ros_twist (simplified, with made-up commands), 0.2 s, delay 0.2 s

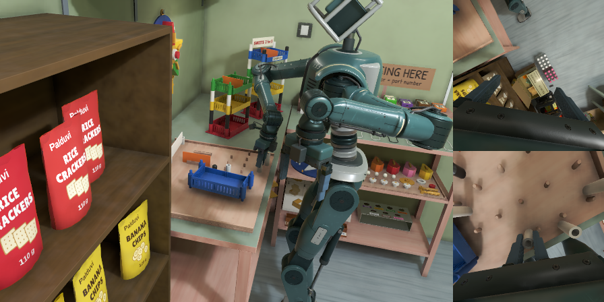R 285 -15 868, 13 -4 -99, -32 -95 -1, 19. L 121 558 1113, 1 0 -100, -79 61 -1, 110. Base. Camera 143 1417 1580, 18 -89 -42, -97 -23 7

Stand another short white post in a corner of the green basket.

right_twist: {linear: {x: 0.053, y: -0.123, z: 0.154}, angular: {x: 0.00, y: 0.00, z: 0.00}}
right_gripper: {position: 0.007}
left_twist: {linear: {x: 0.000, y: 0.000, z: 0.000}, angular: {x: 0.00, y: 0.00, z: 0.00}}
left_gripper: {position: 0.110}
cmd_vel: {linear: {x: 0.000, y: 0.000}, angular: {z: 0.00}}
